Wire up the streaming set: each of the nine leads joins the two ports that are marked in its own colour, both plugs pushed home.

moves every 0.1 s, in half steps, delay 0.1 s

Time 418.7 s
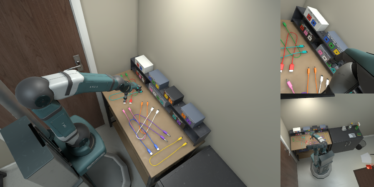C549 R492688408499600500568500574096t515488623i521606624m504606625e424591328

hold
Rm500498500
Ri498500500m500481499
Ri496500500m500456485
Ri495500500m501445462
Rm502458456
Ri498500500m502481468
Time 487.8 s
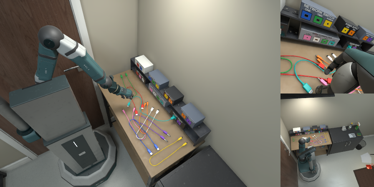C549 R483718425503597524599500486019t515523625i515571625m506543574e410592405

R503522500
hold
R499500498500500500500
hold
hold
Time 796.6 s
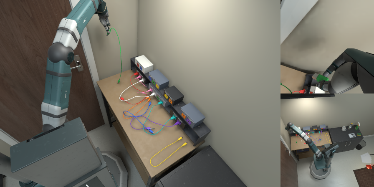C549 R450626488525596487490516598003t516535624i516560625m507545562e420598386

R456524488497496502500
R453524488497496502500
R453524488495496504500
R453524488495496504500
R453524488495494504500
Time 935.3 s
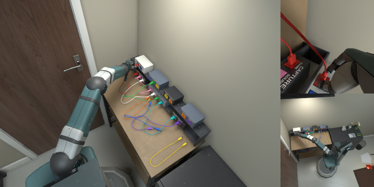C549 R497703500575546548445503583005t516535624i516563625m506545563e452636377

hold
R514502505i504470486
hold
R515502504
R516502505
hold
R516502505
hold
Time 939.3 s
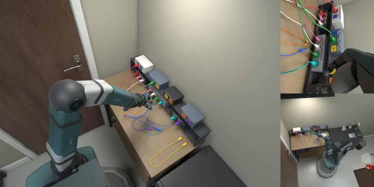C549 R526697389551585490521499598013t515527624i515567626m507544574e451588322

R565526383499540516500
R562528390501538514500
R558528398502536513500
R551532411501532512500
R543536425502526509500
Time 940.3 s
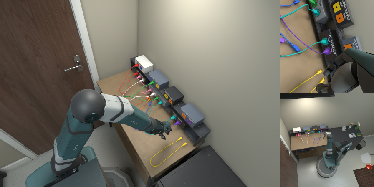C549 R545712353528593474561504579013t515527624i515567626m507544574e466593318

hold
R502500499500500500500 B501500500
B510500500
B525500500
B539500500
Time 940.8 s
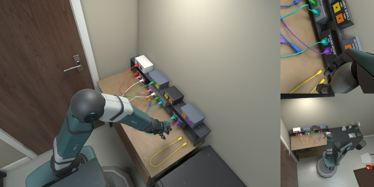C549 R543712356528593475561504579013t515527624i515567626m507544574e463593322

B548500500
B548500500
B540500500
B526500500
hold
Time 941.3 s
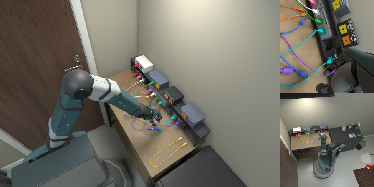C549 R531712376528592474561504579013t515527624i515567626m507544574e452593341

hold
hold
hold
hold
hold
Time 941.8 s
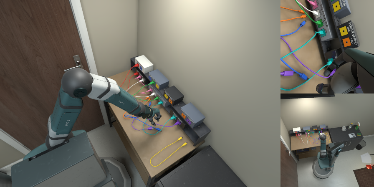C549 R531712375528592474561504579013t515527624i515567626m507544574e452593341

R510520507
R519538515500498500500
R522548516
R516548511
R509544506
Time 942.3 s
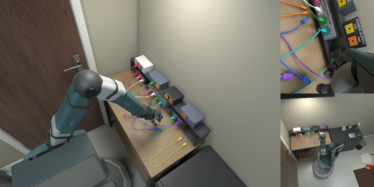C549 R535722378528592474560504580013t515527624i515567626m507544574e460598345

R507534502
R503520500
hold
hold
hold
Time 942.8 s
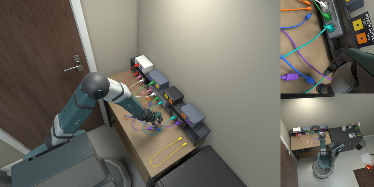C549 R536727378528592474560504580013t515527624i515567626m507544574e464601347

R503524500
R503546500
R503550500498498501500
R502542499
R499530498500500500500
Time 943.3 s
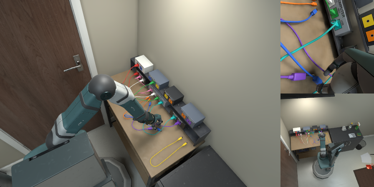C549 R537737378528592474560505580013t515527624i515567626m507544574e470607349

R500518500
R500510500
hold
hold
Rt500506500i500494500
hold
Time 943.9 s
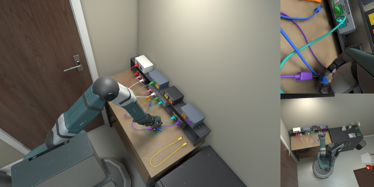C549 R537739378528592474560505580013t515527624i515567626m507544574e471609350

Ri501494500
Rt500504500i501493500
Rt500504500i501494500
Rt499500500i500498499
Rt500510497i501489496m500500499
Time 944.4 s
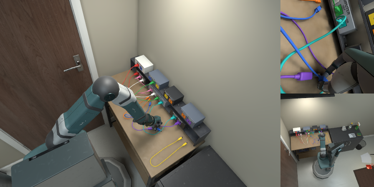C549 R537739378528592474560505580003t515533625i516559626m507543574e471609350

Rt501519494i503480493m500500497
Rt503525491i505475490
Rm500500497
Rm500500497
Ri505476489m500500497
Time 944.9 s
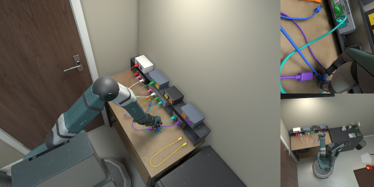C549 R537739378528592474560505580001t515535624i516557626m507544569e471609350

Rm500500497
R498498501
R486492505500498500500m500500497
R472482513498494501500
R463466521496490501500
R458450524494486502500m500500497
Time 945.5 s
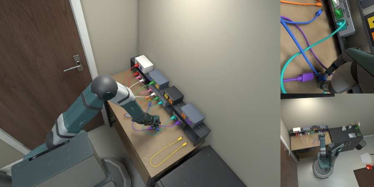C549 R533736380529592474557505582001t515534625i516556626m507544566e467605350

R456434531493482500500
R452424536491478502500
R449420539488476501500m500501499
R450416540490472500500
R449418541489470498500
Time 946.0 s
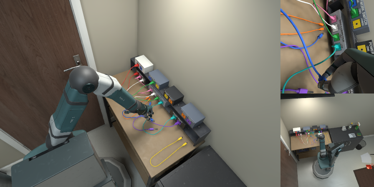C549 R519714390535590473537513592001t515534625i516556626m507545563e448592346

R447420546489470498500
R445422547489468496500
R445422550490466493500
R440426550491464492500
R440428553493462490500
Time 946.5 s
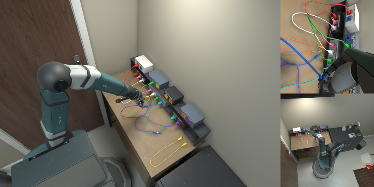C549 R507695401546586476511520597001t515534625i516556626m507545563e431585338

R438434554493462490500
R434436555494462489500
R431440558495460486500
R429444559496458485500
R429448562500460483500
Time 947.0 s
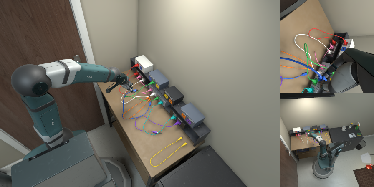C549 R488676417563577494475528593001t515534625i516556626m507545563e420583331

R429450562502460483500
R427456563502460483500
R424460565504460482500
R424466568505460481500
R424470565508462481500
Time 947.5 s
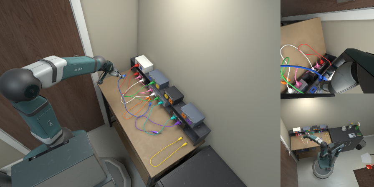C549 R471664432573566519450532581001t515534625i516556626m507545563e417583327

R424476565510464483500
R430482563512468483500
R438488557512474486500
R445492550512478489500
R455496539510482490500
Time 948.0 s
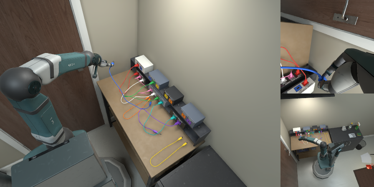C549 R454658449573552545434534567001t515534625i516556626m507545563e417583330

R463498531508486491500
R478498517505492496500
R490500507
hold
hold
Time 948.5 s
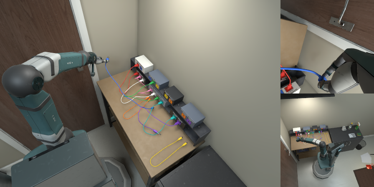C549 R448658455571546554430534563001t515534625i516556626m507545563e417583332

hold
hold
hold
hold
hold
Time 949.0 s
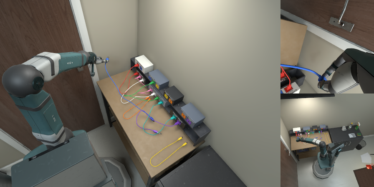C549 R448658455571546554430534563001t515534625i516556626m507545563e417583332

hold
hold
hold
hold
hold
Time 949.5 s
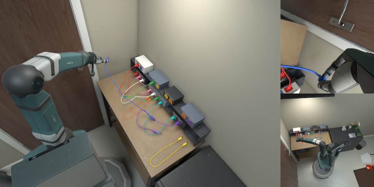C549 R448658455571546554430534563001t515534625i516556626m507545563e417583332

hold
hold
hold
R489500516499494496500
R476498531498488494500
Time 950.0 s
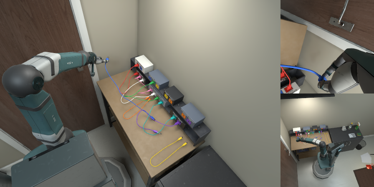C549 R447658455571546554430535562001t515534625i516556626m507545563e417583333

R469496541497486492500
R465494544496484491500
R463492543498484491500
R463488543498484491500
R463484543498484491500
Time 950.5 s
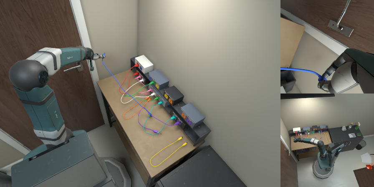C549 R438656467566542562425542551001t515534625i516556626m507545563e417585342

R463482543497486492500
R464480542497486492500
R466478541498486491500
R468476537498486491500
R470478533497488492500
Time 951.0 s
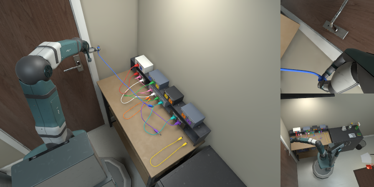C549 R429651479561538570423550540001t515534625i516556626m507545563e416587349

R475480527499490496500
R485486519500494497500
R492490509
R497496502
hold
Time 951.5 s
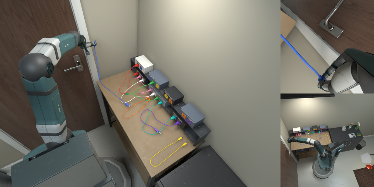C549 R424647484558537573423553535001t515534625i516556626m507545563e415587352

hold
hold
hold
hold
hold
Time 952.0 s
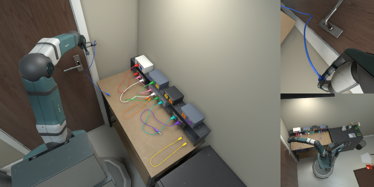C549 R424647484558536573423553535001t515534625i516556626m507545563e415587352

R500500500499500498500
hold
hold
hold
hold
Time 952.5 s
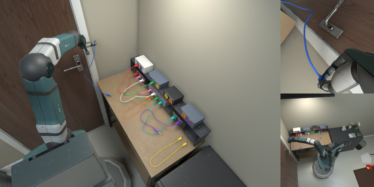C549 R424647484558537573423553535001t515534625i516556626m507545563e415588352

hold
hold
R500500500500500500500
hold
hold
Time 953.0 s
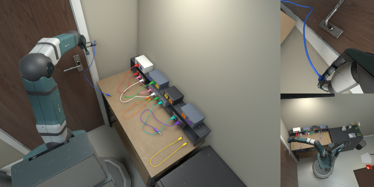C549 R424647484558537573423553535001t515534625i516556626m507545563e415588352

hold
hold
hold
hold
hold
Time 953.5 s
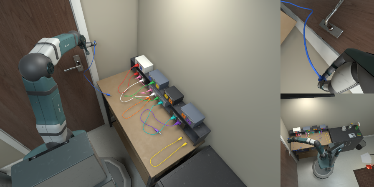C549 R424647484558537573423553535001t515534625i516556626m507545563e415588352

hold
hold
hold
hold
R512488503498506504500
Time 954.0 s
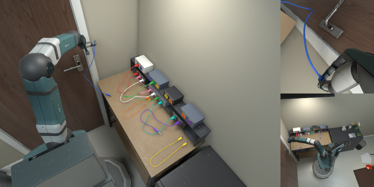C549 R424647484558537573423553535001t515534625i516556626m507545563e415588352

R526474508498510507500
R538462514500514510500
R549454515500520513500
R562446513498524517500
R574442509497530520500t502524490
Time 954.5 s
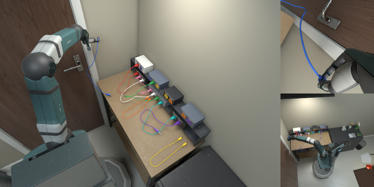C549 R434638486563543564423547544001t515534625i516556626m507545563e418589355

R582446498499532521500
R586452485499534521500
R587462469499534521500
R586474455499534518500
R583484444499534518500
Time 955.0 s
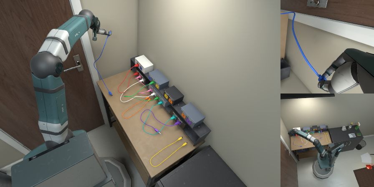C549 R456626482570558542432533566001t515535624i516557626m507545563e423589356

R578490438499534518500
R574496432497536520500
R569500425499536521500
R562504420499536521500
R557506416500536520500
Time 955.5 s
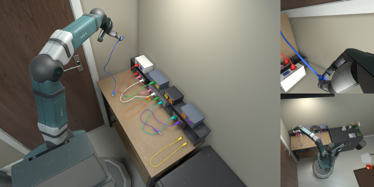C549 R475625463567572519452523585001t515535624i516557626m507545563e425586347

R550510414499538521500
R546514412497538522500
R541518411499538521500
R537520409499538521500
R534524409499540521500
